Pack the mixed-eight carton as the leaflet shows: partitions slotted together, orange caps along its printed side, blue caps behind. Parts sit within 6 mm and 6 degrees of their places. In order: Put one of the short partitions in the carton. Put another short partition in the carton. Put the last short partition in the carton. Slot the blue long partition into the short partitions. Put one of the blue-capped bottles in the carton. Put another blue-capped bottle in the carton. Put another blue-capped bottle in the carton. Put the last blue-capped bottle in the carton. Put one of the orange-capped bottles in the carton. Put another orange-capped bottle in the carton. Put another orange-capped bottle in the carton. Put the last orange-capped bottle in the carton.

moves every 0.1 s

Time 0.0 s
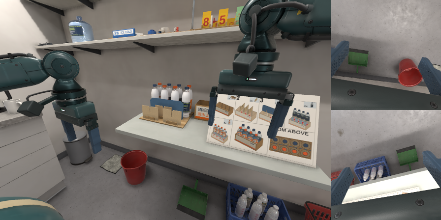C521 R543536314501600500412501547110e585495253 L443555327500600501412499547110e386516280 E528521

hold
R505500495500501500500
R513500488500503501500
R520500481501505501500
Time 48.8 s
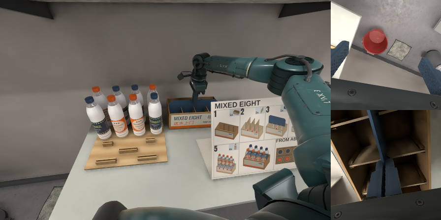C539 R539597387500600500492500600006e583533326 L388547250499600500407499464110e385509177 E479539

R500499500e500495499
R500495500
R500487500
R500479500500501501500
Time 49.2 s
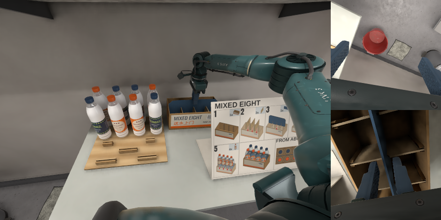C539 R539595387500600500492500600023e583531326 L388547250499600500407499464110e385509177 E479539

R493472495500505503500
R483468488500509505535
R474470482500513508500
R471474479500516509500
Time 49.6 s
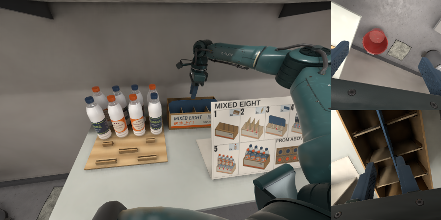C539 R534584384495600500502500600033e585526324 L388547250499600500407499464110e385509177 E479539

R468477478501517510500
R468479478502517510500
R466480477502516510500
R465481476502516509500e505491495
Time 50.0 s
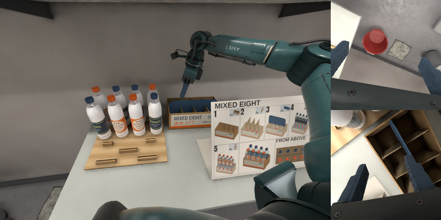C539 R519573373479598507529499596058e589524321 L388547250499600500407499464110e385509177 E479539

R463483474503517509500e502489496
R462484473504517509500e500489497
R465487476504517509500
R469490480504517509500
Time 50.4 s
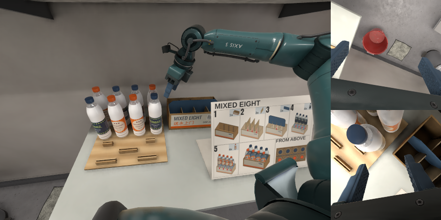C539 R505567363471594517549499587058e589519320 L388548250499600500407499464110e385509177 E479539

R476493484505517508500
R482494488506517508500
R487496493506516508500
R491497496507516507500
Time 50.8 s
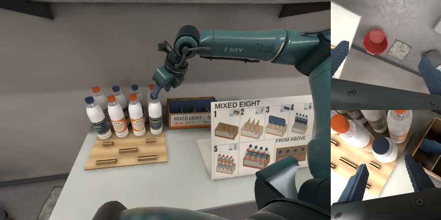C539 R496564357466588532569500572058e588517320 L388548250499600500407499464110e385509177 E479539

R494498498508517507500
R495498498508517507500
R496498499509516506500e494493501
R497499500510515506500e491494502
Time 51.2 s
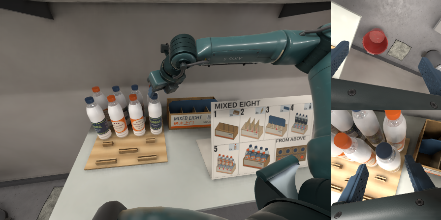C539 R493563356468579552586500552058e586515320 L388548250499600500407499464110e385509177 E479539

R497499500511515506500
R498500500512515505500
R497500500513514505500
R497500500514513505500
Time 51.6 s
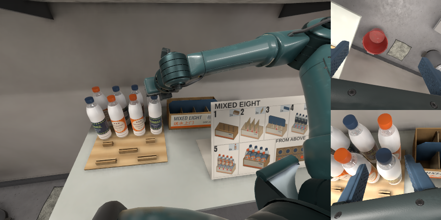C539 R492563356476566571595500532058e580514323 L388548250499600500407499464110e385509177 E479539

R497500499514512504500
R497500499515512503500e471497508
R497500499516511503500
R496500498516510502500
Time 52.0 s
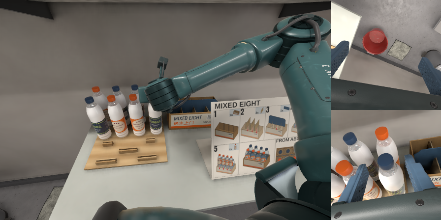C539 R491563356486547587599500516058e568513326 L388548250499600500407499464110e385509177 E479539

R497501498513508501500
R498501498510506501500
R499500499
R499500500502501500500
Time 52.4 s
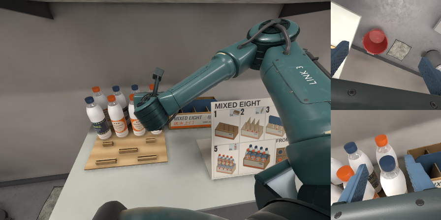C539 R490563355493533594600500507058e559515328 L388548250499600500407499464110e385509177 E479539

hold
hold
R499504506500500500496
R498508512
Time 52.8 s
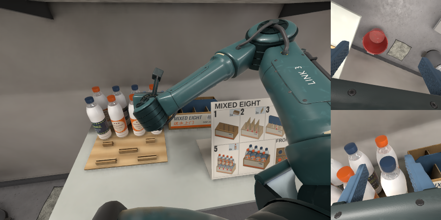C539 R489564356493532594600500507058e558515328 L388548250499600500407499464110e385509177 E479539

R498515519
R499519522e501509503
R499517519e500506502
R499512513500500500460
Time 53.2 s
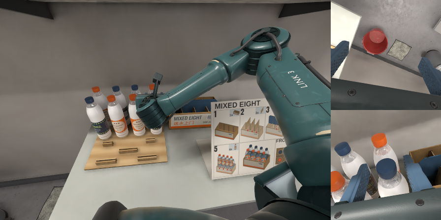C539 R489570364494532594600500507054e558519329 L388548250499600500407499464110e385509177 E479539

R499506506500500500460
R500503503500500500460
R500501501500500500464
hold
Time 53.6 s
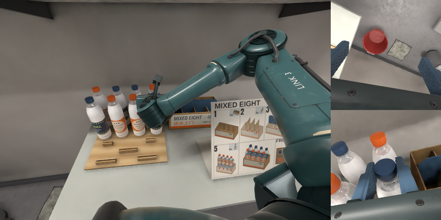C539 R488572366494532594600500507031e558520330 L388547250499600500407499464110e385509177 E479539

hold
R500491500
R501480500499501500500
R506463499500506500500
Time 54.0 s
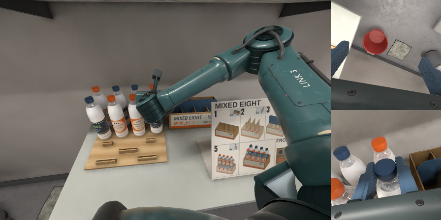C539 R489567366495534594600500505031e559518329 L388547250499600500407499464110e385509176 E479539

R513453497501512500500
R517448499501513500500e504475490
R519448502501511501500e510475489
R522455510502506501500e521482489
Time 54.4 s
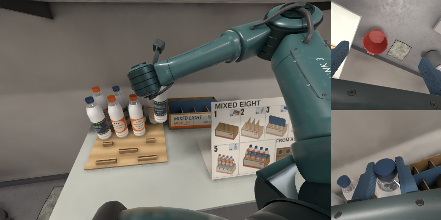C539 R496547366511534593599500489031e562509325 L388548250499600500407499464110e385509177 E479539

R526464519e531490490
R534475528501502500500e536497490
R539483532501504500500e535502491
R543490532500507500500e530506493
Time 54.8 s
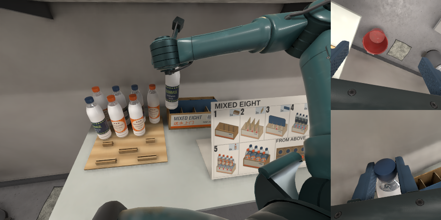C539 R511537378515533593599500484031e575507321 L388548250499600500407499464110e385509177 E479539

R544493531500509500500e525507494
R545496531500510500500e521507494
R545498530501511500500e517507495
R547498528501512500500e515507496
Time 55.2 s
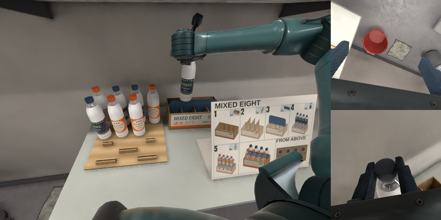C539 R530536392530532590595500469031e585510318 L388547250499600500407499464110e385509176 E479539

R548500526500512500500e513507497
R548503523500512500500e512508497
R550505521500513500500e511508497
R550508516500513500500e512509497
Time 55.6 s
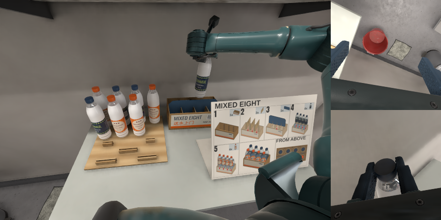C539 R549537401544533584589500454031e590513317 L388548250499600500407499464110e385509176 E479539

R547509510500512500500e512508496
R539509503500509500500
R527508499500506500500
R512503498500503500500
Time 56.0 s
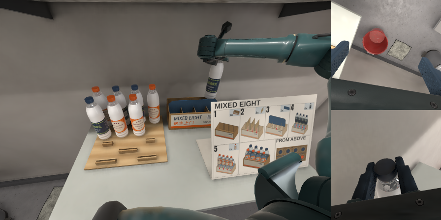C539 R566542404555533577581500442031e595517315 L388547250499600500407499464110e385509176 E479539

R503500499
hold
hold
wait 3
R499498498
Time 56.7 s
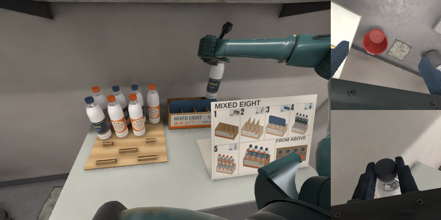C539 R566542404555533576581500441031e596517315 L388548250499600500407499464110e385509176 E479539

hold
hold
hold
R500501496
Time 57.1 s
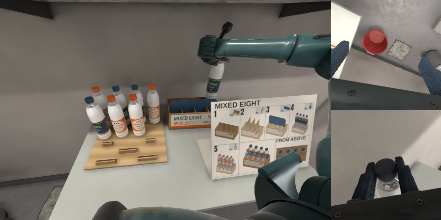C539 R566542403555533576581500442031e596517315 L388548250499600500407499464110e385509176 E479539

R500503492
R501504492
R500503494
R500507497
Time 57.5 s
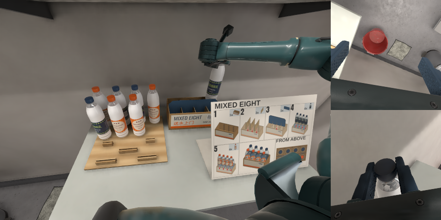C539 R566544400555533577581500442031e597518314 L388548250499600500407499464110e385509176 E479539

R500512498
R500518499
R500522499
R500528499
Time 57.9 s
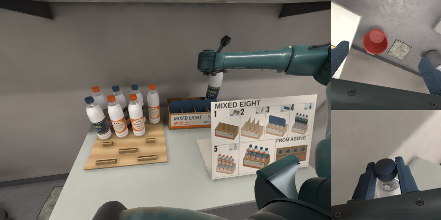C539 R567553400555533577581500441031e597521315 L388548250499600500407499464110e385509176 E479539

R499532500e495508506
R499534500e495509506
R499532499e495510506
R500527499e495507505
